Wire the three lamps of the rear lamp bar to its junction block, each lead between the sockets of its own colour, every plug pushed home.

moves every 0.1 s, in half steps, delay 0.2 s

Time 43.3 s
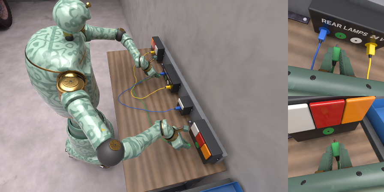C550 R576706336574567494515475404017e483637301 L544706472567572520528500404016e467652519

R507508504 L507510504500504500500
R502500500500498500500 L501502502
hold
hold
hold
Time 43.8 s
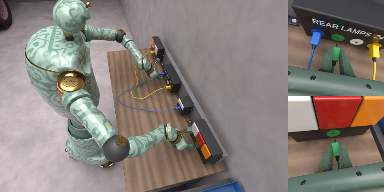C550 R579710337574568498522474406017e485639303 L548710472568572516523500403016e467653519

hold
R498498500
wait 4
R500498500
R504498501 L504498501
R508498502 L508500502500500498500
R510500502 L508500502
R510500502500498500500 L508498502
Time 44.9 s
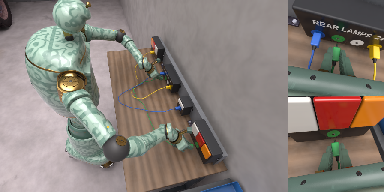C550 R580710337573568498522474406017e486639303 L549710473568572516523500403016e467653518

R508498502 L510498502
R508498502 L510498502
R510500502 L508498502
R510500502 L510498502
R510498502 L510498502
